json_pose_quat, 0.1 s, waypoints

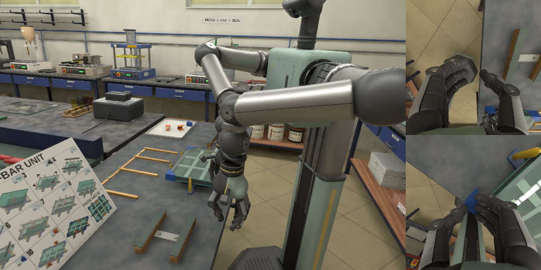R 369 116 944, 1 0 -100, 36 -93 0, 11, tips 0 -19 146, 23 12 146, 0 10 147, -23 9 147. L 409 375 990, -1 1 -100, 88 -48 -1, 22, tips 0 21 145, 23 -19 147, 0 -19 146, -23 -18 146. Base. Camera 576 930 1456, -15 -92 -36, -99 14 3
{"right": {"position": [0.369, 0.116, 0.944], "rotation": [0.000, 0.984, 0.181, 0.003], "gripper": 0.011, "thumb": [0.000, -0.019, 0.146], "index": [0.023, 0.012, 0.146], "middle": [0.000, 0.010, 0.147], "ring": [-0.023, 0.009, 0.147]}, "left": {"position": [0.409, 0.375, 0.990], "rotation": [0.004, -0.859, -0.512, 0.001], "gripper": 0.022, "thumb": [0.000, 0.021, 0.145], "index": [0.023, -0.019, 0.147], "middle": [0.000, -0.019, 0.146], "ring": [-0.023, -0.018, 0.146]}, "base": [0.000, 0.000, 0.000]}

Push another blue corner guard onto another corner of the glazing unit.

{"right": {"position": [0.369, 0.114, 0.944], "rotation": [0.002, 0.983, 0.182, -0.001], "gripper": 0.000, "thumb": [0.000, 0.009, 0.132], "index": [0.023, 0.001, 0.141], "middle": [0.000, -0.005, 0.140], "ring": [-0.023, -0.006, 0.140]}, "left": {"rotation": [0.002, -0.861, -0.509, 0.001], "gripper": 0.021, "thumb": [0.000, 0.020, 0.144], "index": [0.023, -0.018, 0.146], "middle": [0.000, -0.019, 0.147], "ring": [-0.023, -0.019, 0.146]}, "base": [0.000, -0.001, 0.000]}
